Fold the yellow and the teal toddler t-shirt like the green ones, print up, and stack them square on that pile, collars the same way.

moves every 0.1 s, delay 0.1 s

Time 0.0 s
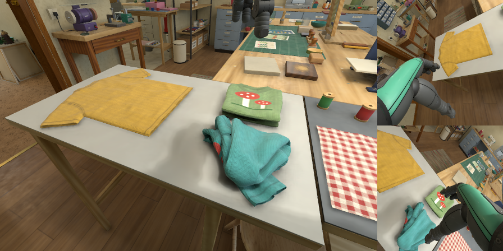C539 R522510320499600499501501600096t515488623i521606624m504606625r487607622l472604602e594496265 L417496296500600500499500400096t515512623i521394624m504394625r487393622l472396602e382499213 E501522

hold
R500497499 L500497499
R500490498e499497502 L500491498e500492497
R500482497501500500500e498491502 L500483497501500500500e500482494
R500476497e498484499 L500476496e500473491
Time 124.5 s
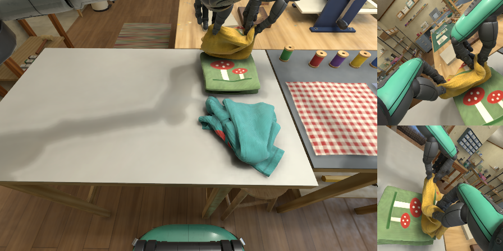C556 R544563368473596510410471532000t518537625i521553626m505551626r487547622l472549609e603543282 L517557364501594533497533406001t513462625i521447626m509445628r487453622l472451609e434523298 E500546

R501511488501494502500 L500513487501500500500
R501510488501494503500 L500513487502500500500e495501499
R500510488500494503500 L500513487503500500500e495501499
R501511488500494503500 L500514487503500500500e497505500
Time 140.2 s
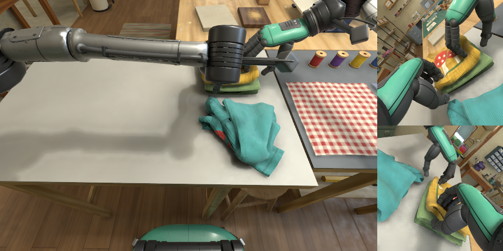C556 R549578349477597501403477503038t515520624i521573625m504574625r487574622l472575609e609549274 L518578340501597523497523403038t515480624i521426626m504427625r487427621l472424610e431531298 E500546

hold
R500495500 L500495499
R501489500 L500489499
R502482500500500499500e501490502 L500483498499500500500
R503479499500501498500 L500479497
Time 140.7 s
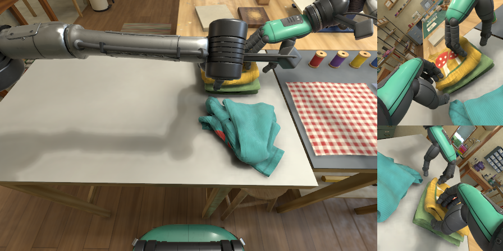C556 R549576349477597501403477503038t515520624i521573625m504574625r487574622l472575609e609548275 L518575340501597523497523403038t515480624i521426626m504427625r487427621l472424610e431531298 E500546

R504477499500503498500 L499477496498501500500
R504478498499506498500 L498478497498502501500e496488499
R505479496499511498500 L495479498497504501500e492488498
R506480494499514497500 L492480497497505501500e489491497
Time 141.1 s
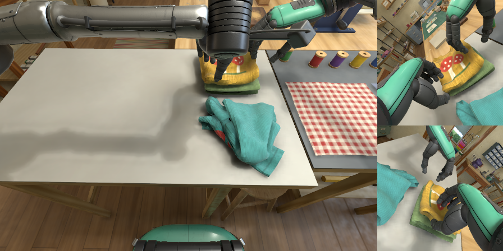C556 R550567349480598501402480509038t515520624i521573625m504574625r487574622l472575609e610544274 L517566339501598520495520402038t515480624i521426626m504427625r487426621l472424610e430527297 E500546

R508481491499516497500 L489481496497505500500e483492495
R509482489499517497500 L486483495497506500500
R510483486499517498500 L483484494497506500500
R511485484499516498500 L481485493497506501500
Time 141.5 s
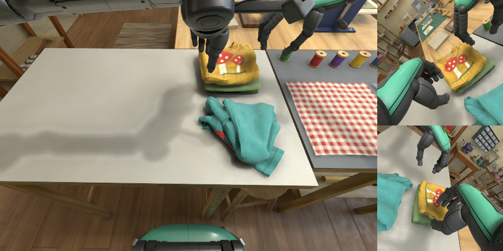C556 R554559345485599504406485531038t515520624i521573625m504574625r487574622l472575609e616540268 L512559337502599516487516402038t515480624i521426626m504427625r487426621l472424610e424523296 E500546

R512487481499516497500 L478487493497505501500
R513488480499516497500 L476489492497505501500
R513490480499515498500 L476492492497505500500
R512493481499513498500 L477494493497505500500
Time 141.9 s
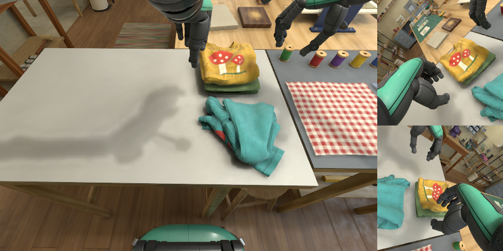C556 R559554338490599506415488552038t515520624i521573625m504574625r487574622l472575609e623536257 L503554334502599512480512403038t515480624i521426626m504427625r487426621l472424610e415522292 E500546

R509496484499511498500 L480496495497504500500
R507498488499508499500 L486497496
R504499493 L492499498499501501500
R502500498499501500500
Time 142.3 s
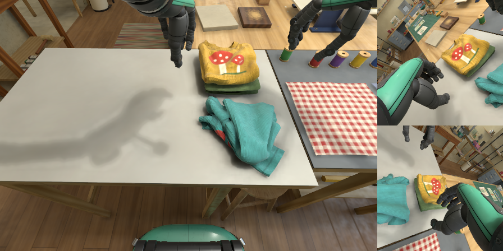C556 R563553332493600506423490564038t515520624i521573625m504574625r487574622l472575609e627533248 L496552332503600509475509404038t515480624i521426626m504427625r487426621l472424610e406523287 E500546

hold
hold
R497499499500497499500t500498500i500502500m500502500r500502500l500502500 L496499499t500502500i500498500m500498500r500498500l500498500
R493499497500494499500 L492499498500501500500
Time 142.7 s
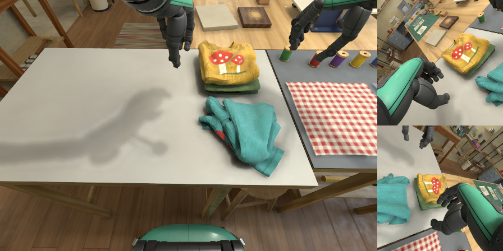C556 R563553332493600505423491564038t515520624i521573625m504574625r487574622l472575609e627533247 L496552332502600508475509404038t515480624i521426626m504427625r487426621l472424610e406523287 E500546

R487499496500491499500 L486498497500502500500
R483500496500488499500 L481498497500503500500
R480500496499485498500 L477497497500504499500e478500482
R478501496499484498500 L475497496500504499500
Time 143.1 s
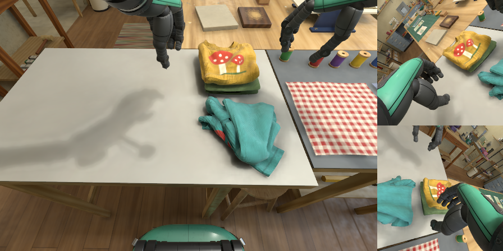C556 R558553330494600505415492552042t515518624i521575625m504576626r487576622l472577609e625534251 L489552330502600509472509405042t515481624i521425626m504425625r487425621l472422610e401524284 E500546

R477501496499483498500e491501521 L473497496500504500500
R477501496500483498500 L473498495500504500500
R477501496500483498500 L473497495500504500500
R477502496499483498500 L472498495499503500500
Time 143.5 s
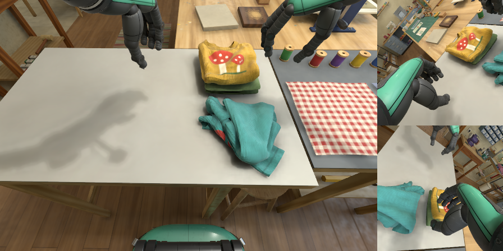C556 R549553329496600502405495530042t515518624i521575625m504576626r487576622l472577609e622535260 L479551329503600509466510406042t515481624i521425626m504425625r487425621l472422610e391525275 E500546

R477502496499483498500 L471498496499503500500
R477502497499483498500 L470498496500504500500
R477502497500484498500 L470498495500504500500
R477503497500484498500 L470499495500504500500
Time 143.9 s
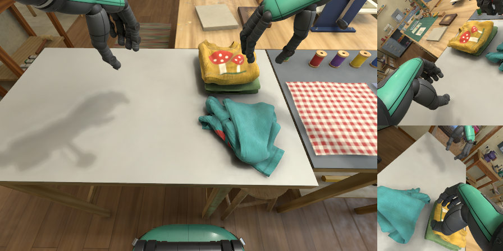C556 R539554327498600500400498506042t515518624i521575625m504576626r487576622l472577609e615536269 L467550327504600509461509408042t515481624i521425626m504425625r487425621l472422610e383526264 E500546

R477505497500484496500 L469500495500503500500
R477507497501484495500 L468499495500503500500
R476513498502485493500 L467500494499503500500
R475519498502486492500 L467500494499503500500
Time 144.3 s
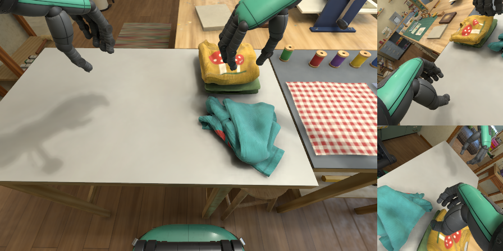C556 R530556326504600502401504484042t515518624i521575625m504576626r487576622l472577609e608537278 L454550324504600508457509410042t515481624i521425626m504425625r487425621l472422610e377528251 E500546

R475525498503486491500 L467499494500503500500
R476529499503486492500e478503516 L466499494500503500500
R477530499503487492500 L467499495500503500500
R479528500502488493500 L470500495500502500500
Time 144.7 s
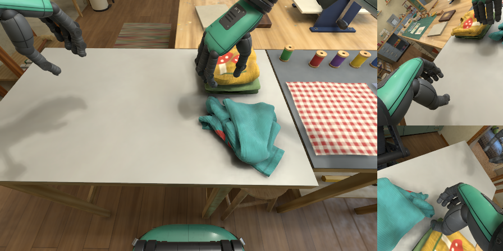C556 R521567326515599507408516465042t515518624i521575625m504576626r487576622l472577609e598539286 L440550322504600508453509412042t515481624i521425626m504425625r487425621l472422610e373528237 E500546

R484523500502491495500 L477500496500502500500
R489517500502493497500 L483500497
R495509499501496498500 L491499499500501500500
R498503499
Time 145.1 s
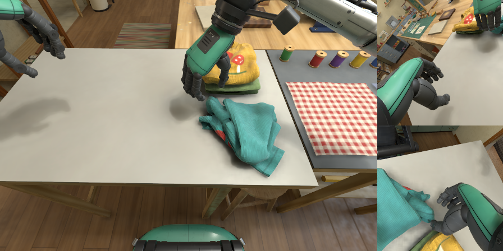C556 R515576326521597512414524454042t515518624i521575625m504576626r487576622l472577609e591541290 L431550320504600508451509413042t515481624i521425626m504425625r487425621l472422610e373528229 E500546

hold
hold
R501501500
R501504499
R502507498
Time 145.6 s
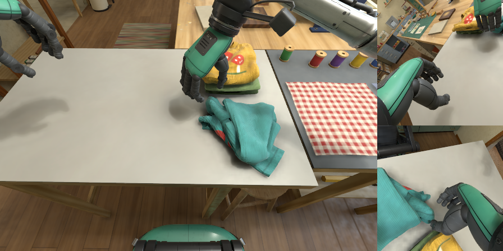C556 R515576326521597511415524454042t515518624i521575625m504576626r487576622l472577609e590541291 L431550320504600508450509414042t515481624i521425626m504425625r487425621l472422610e373528228 E500546

R502509497
R502511497
R501512497
R501512498
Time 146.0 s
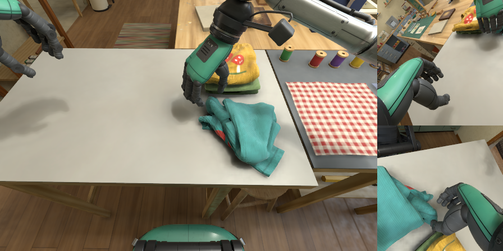C556 R515580325521597511415524454042t515518624i521575625m504576626r487576622l472577609e591543290 L431550320504600508450509414042t515481624i521425626m504425625r487425621l472422610e372528228 E500546

R501512499
R500512500
R500512500
R500512500
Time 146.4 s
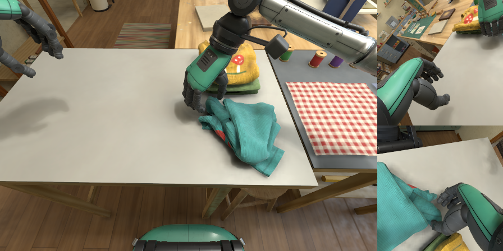C556 R516585325521597511415524454042t515518624i521575625m504576626r487576622l472577609e592545289 L431550320504600508450509414042t515481624i521425626m504425625r487425621l472422610e373528228 E500546

R500511500
R500508500
R500506500
hold
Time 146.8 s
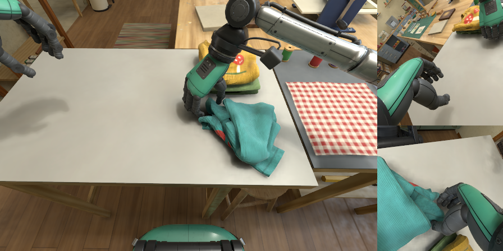C556 R515590325521597511415524454042t515518624i521575625m504576626r487576622l472577609e592547288 L431550320504600508450509414042t515481624i521425626m504425625r487425621l472422610e372528228 E500546

hold
hold
R500500499500500501500t500503500i500498500m500497500r500497500l500497500
R501500500499500502500t500505500i500496500m500495500r500495500l500495500
R501500500499500502500t500505500i500496500m500495500r500495500l500495500e503498499
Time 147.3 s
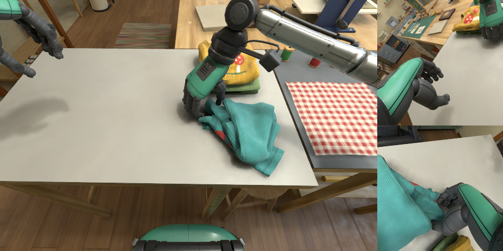C556 R515590325521597511414524454042t515518624i521575625m504575626r487575622l472577609e592548288 L431550320504600508450509414042t515481624i521425626m504425625r487425621l472422610e373528228 E500546

R500500500499500502500t500504500i500496500m500495500r500495500l501495500
Rt500504500i500496500m500495500r500495500l501495500
R500500500499500502500i500496500m500495500r500495500l500495500
R501500500499500502500t500504500i500496500m500494500r500495500l500495500
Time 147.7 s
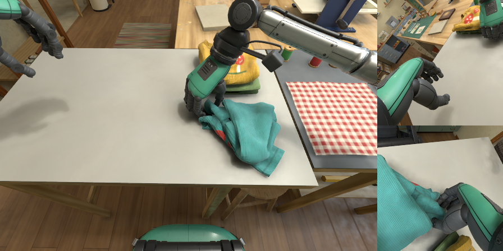C556 R515591325518598510414521454030t515524624i521570625m504569626r487569622l473570609e593547288 L431550320504600508450509414042t515481624i521425626m504425625r487425621l472422610e373528228 E500546

R501501500499500502500t500504500i500496500m500494500r500495500l500495500
R500501500499500502500t500504500i500496500m500494500r500495500l500495500
R500500500499500502500t500504500i500496500m500494500r500495500l500495500
R500500500499500502500t500504500i500496500m500494500r500495500l500495500
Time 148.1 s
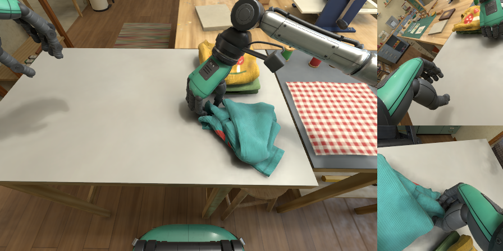C556 R516591325516598509413518453020t515528624i521565625m504562626r487562622l472564609e594548287 L431550320504600508450509414042t515481624i521425626m504425625r487425621l472422610e372528228 E500546

R501500500499500502500t500504500i500496500m500494500r500495500l500495500
Rt500504500i500495500m500494499r500495500l500495500
R500501500499500501500t500505500i500495500m500494499r500495500l500495500
R500501500499500501500t500505500i500495500m500494500r500495500l500495500
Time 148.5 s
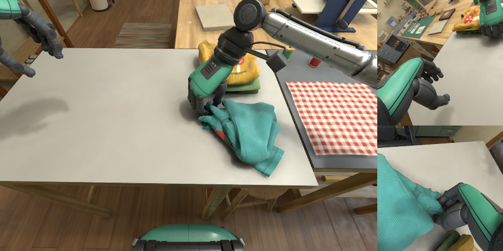C556 R516591325513599507413515453010t515533624i521560625m504554626r487556622l472558609e594549287 L431550320504600508450509414042t515481624i521425626m504425625r487425621l472422610e372528228 E500546

Rt500505500i500495500r500494500l500495500
Rt500505500i500495500m500495500r500494500l500495500
Rt500506500i500495500r500495500l500495500
Rt500507499i500494499
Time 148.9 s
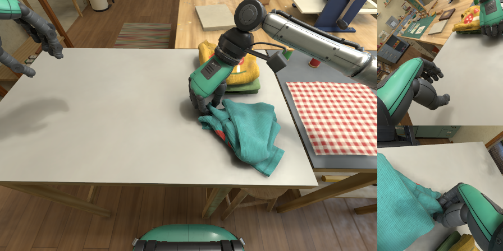C556 R516591325512599506413514453001t515536625i521555626m504550626r487550622l472552609e594549287 L431550320504600508450509414042t515481624i521425626m504425625r487425621l472422610e373528228 E500546

Rt500505499i500493499
Rt500513496m501495498
Rt502529488i499486494m501491495
Rt505543477i498478489m501487492
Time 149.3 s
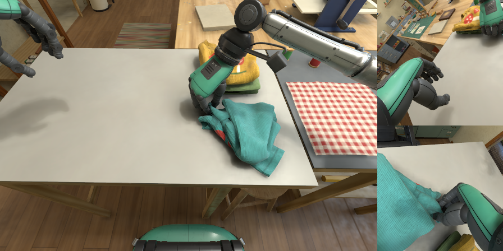C556 R516591325512599506413514453000t515536626i522552626m504549627r487547622l472549609e594549287 L431550320504600508450509414042t515481624i521425626m504425625r487425621l472422610e373528228 E500546

Rt506546473i497476487m501485491
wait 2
R499495499
R498491498500500501500
R497486498499500502500
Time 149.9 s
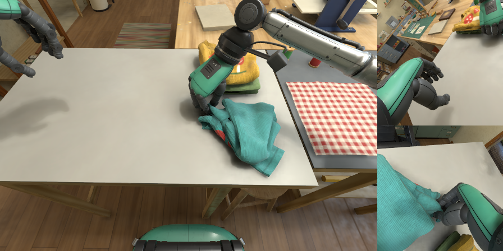C556 R515590325512599507413514453000t515539625i521553626m505549627r487547622l472548609e594549287 L431550320504600508450509414042t515481624i521425626m504425625r487425621l472422610e372528228 E500546

R496483498499500502500
R494480497499501502500
R492478496499503503500
R490478497499505503500
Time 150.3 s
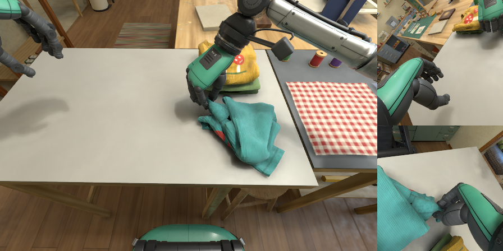C556 R513583324509599505412510454000t515539625i521553626m505549627r487547622l472548609e594547287 L431550320504600508450509414042t515481624i521425626m504425625r487425621l472422610e372528228 E500546

R489479497498506503500
R487480496498506503500
R485480496499506503500e497492503
R484481495499506503500
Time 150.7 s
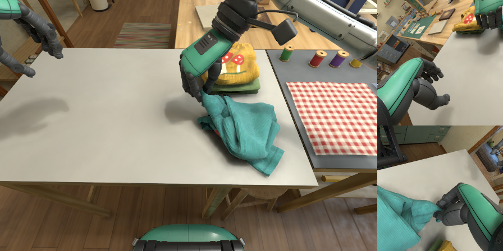C556 R508575322505600502408506461000t515539625i521553626m505549627r487547622l472548609e593545288 L431550320504600508450509414042t515481624i521425626m504425625r487425621l472422610e372528228 E500546

R484481495499506503500
R484482496499507503500
R484481496499507503500
R484481496499506503500
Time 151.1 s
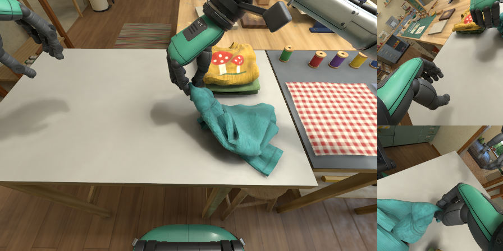C556 R502568321502600501405502470000t515539625i521553626m505549627r487547622l472548609e591543290 L431550320504600508450509414042t515481624i521425626m504425625r487425621l472422610e372528228 E500546

R485481496499506503500
R485481497499506503500
R484481497499507503500
R484482497500507504500
